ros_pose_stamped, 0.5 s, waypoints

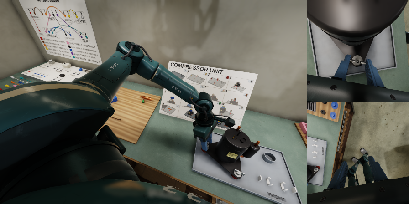R 366 -329 278, -1 0 -100, -57 -82 1, 48. L 453 128 55, 4 -34 -94, -99 -12 0, 35. Base. Head 48 41. Camera 85 63 554, 50 56 -66, 75 -67 0
right_pose: {position: {x: 0.3662, y: -0.3289, z: 0.2781}, orientation: {x: 0.954, y: -0.301, z: -0.003, w: 0.002}}
right_gripper: {position: 0.0476}
left_pose: {position: {x: 0.4530, y: 0.1281, z: 0.0553}, orientation: {x: 0.736, y: -0.655, z: 0.130, w: 0.115}}
left_gripper: {position: 0.0348}
base: {forward: 0.0000, left: 0.0000, turn_left: 0.000}
head: {pan: 0.843, tilt: 0.721}

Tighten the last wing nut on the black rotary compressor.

left_pose: {position: {x: 0.4536, y: 0.1273, z: 0.0540}, orientation: {x: 0.705, y: -0.688, z: 0.124, w: 0.121}}
left_gripper: {position: 0.0498}
base: {forward: -0.0001, left: 0.0002, turn_left: 0.000}
